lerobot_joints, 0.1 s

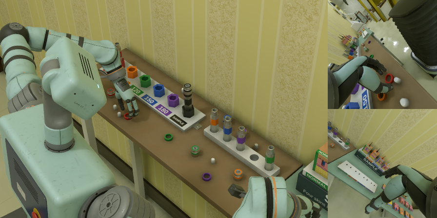R joints 129 134 -83 118 139 -106 47, 317 -471 329, 0 0 -100, 100 0 0, 81, tips 13 -10 103, 18 89 104, 3 90 105. L joints 44 95 -54 113 142 -59 -55, 388 316 26, -1 0 -100, -13 99 0, 34, tips 13 -16 104, 20 -62 105, 5 -63 105. Torso joints 224. Base. Camera -212 -875 1237, 39 63 -67, 82 -57 -5
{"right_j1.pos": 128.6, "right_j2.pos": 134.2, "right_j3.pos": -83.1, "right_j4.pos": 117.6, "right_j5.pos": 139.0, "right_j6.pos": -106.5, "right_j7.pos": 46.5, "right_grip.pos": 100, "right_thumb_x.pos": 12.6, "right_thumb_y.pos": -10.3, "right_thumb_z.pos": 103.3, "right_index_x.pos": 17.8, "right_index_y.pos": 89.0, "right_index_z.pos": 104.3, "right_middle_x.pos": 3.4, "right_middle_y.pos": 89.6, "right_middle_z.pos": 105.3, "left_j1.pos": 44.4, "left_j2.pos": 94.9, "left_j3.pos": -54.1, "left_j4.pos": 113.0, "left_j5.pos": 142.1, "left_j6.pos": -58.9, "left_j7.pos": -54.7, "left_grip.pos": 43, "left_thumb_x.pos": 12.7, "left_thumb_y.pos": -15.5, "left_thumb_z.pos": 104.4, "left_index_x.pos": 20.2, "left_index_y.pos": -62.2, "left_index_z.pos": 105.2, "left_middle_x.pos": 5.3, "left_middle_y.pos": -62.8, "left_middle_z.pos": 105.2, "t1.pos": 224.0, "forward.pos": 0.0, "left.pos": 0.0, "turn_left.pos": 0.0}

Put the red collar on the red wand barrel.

{"right_j1.pos": 128.6, "right_j2.pos": 134.2, "right_j3.pos": -83.1, "right_j4.pos": 117.6, "right_j5.pos": 139.0, "right_j6.pos": -106.5, "right_j7.pos": 46.5, "right_grip.pos": 100, "right_thumb_x.pos": 12.6, "right_thumb_y.pos": -10.3, "right_thumb_z.pos": 103.3, "right_index_x.pos": 17.8, "right_index_y.pos": 89.0, "right_index_z.pos": 104.3, "right_middle_x.pos": 3.4, "right_middle_y.pos": 89.6, "right_middle_z.pos": 105.3, "left_j1.pos": 43.4, "left_j2.pos": 93.7, "left_j3.pos": -54.6, "left_j4.pos": 112.5, "left_j5.pos": 140.5, "left_j6.pos": -57.6, "left_j7.pos": -55.4, "left_grip.pos": 25, "left_thumb_x.pos": 12.7, "left_thumb_y.pos": -24.5, "left_thumb_z.pos": 104.4, "left_index_x.pos": 20.2, "left_index_y.pos": -57.2, "left_index_z.pos": 105.2, "left_middle_x.pos": 5.3, "left_middle_y.pos": -57.8, "left_middle_z.pos": 105.2, "t1.pos": 224.0, "forward.pos": 0.1, "left.pos": -0.1, "turn_left.pos": 0.0}
